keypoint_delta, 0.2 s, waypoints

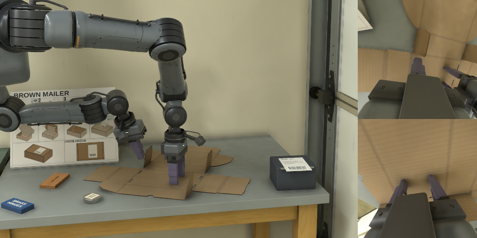R -26 637 1669, 0 100 0, 30 0 95, 60. L -148 590 1769, 30 93 23, 93 -23 -30, 0. Base. Camera 1471, -1 26 97, 100 3 0

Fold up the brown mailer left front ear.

R495511497499500500500500500 L465497459492503502483503505 B500500500
